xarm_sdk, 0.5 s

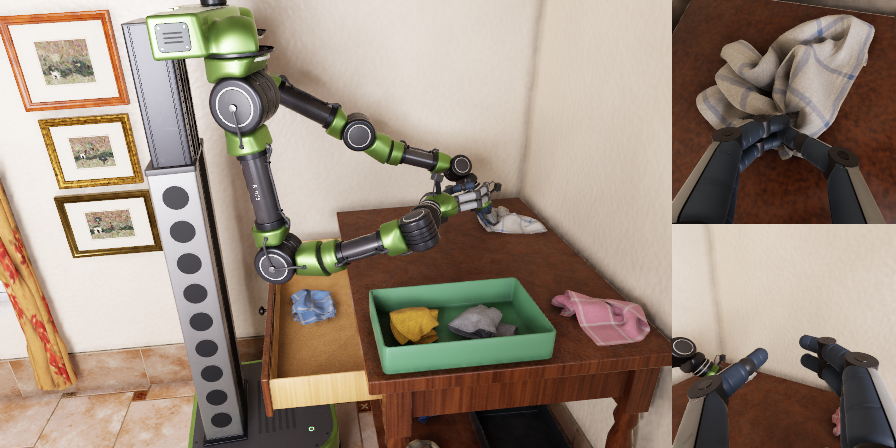R 611 -224 1064, 94 32 14, 30 -95 11, 34, tips 0 -26 145, 12 25 147, -12 25 146. L 832 128 779, 50 21 -84, 15 -98 -16, 0, tips 0 2 139, 12 -3 142, -12 -9 144. Base. Camera 113 -1309 1542, 12 89 -43, 99 -16 -5
right.set_servo_cartesian([610.6, -223.8, 1064.2, 39.4, -79.6, 158.7])
right.set_gripper_position(232)
right.move_thumb(0.0, -26.4, 145.3)
right.move_index(11.5, 25.0, 146.6)
right.move_middle(-11.5, 25.4, 146.5)
left.set_servo_cartesian([831.5, 127.9, 779.0, -169.4, -31.3, 3.4])
left.set_gripper_position(0)
left.move_thumb(0.0, 1.8, 139.4)
left.move_index(11.5, -2.6, 141.8)
left.move_middle(-11.5, -8.8, 143.7)
base.move(0.0, 0.0, 0.0)

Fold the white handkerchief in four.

right.set_servo_cartesian([610.9, -223.8, 1064.0, 39.5, -79.6, 158.6])
right.move_thumb(0.0, -25.6, 145.5)
right.move_index(11.5, 24.9, 147.0)
right.move_middle(-11.5, 25.1, 146.0)
left.set_servo_cartesian([830.4, 127.4, 783.8, -169.6, -31.2, 3.5])
left.move_thumb(0.0, -15.2, 129.4)
left.move_index(11.5, 11.5, 135.2)
left.move_middle(-11.5, 11.3, 134.8)
base.move(-0.1, 0.0, 0.0)
